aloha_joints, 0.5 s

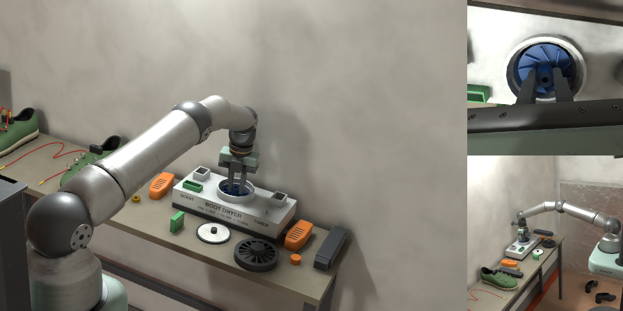R joints 9 73 17 44 -18 65 -8, 753 -38 90, 0 0 -100, 20 -98 0, 23. Torso joints 566. Base. Camera -631 -595 975, 82 34 -46, 43 -90 10
[0.161, 1.277, 0.303, 0.761, -0.319, 1.138, -0.138, 0.21, 0.566, 0.000, 0.000, 0.000]

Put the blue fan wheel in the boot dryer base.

[0.173, 1.305, 0.343, 0.741, -0.365, 1.139, -0.417, 0.12, 0.566, 0.000, 0.000, 0.000]
